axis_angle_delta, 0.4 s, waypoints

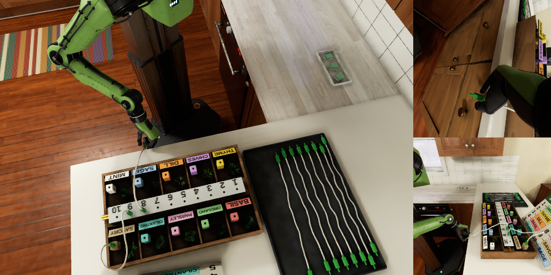R 241 -354 897, 1 -58 -82, 84 44 -31, 13, tips 15 27 124, 15 66 125, 6 43 74, -10 40 66. Base. Camera 774 -460 1934, -33 28 -90, 68 73 -2

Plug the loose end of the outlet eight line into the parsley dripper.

position: 0.0 0.0 -0.1; rotation: 0.45 0.80 0.40 0.1; gripper: 0.6; thumb: 0.0 0.5 0.0; index: 0.0 -0.4 0.0; middle: 0.0 0.0 0.0; ring: 0.0 0.0 0.0
base: 0.0 0.0 0.0
